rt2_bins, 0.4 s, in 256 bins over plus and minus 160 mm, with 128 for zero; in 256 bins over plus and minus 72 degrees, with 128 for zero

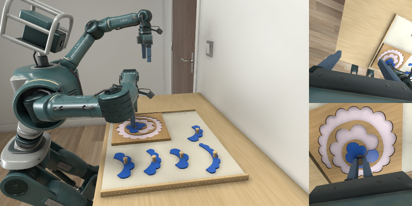R 368 -133 41, 0 -1 -100, -18 -98 1, 13. L 503 154 274, 0 0 -100, 0 -100 0, 110. Base. Camera 255 -982 460, 23 91 -36, 97 -25 -3

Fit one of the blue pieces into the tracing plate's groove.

0 128 128 127 128 128 128 180 128 128 128 128 128 128 0 128 128 128
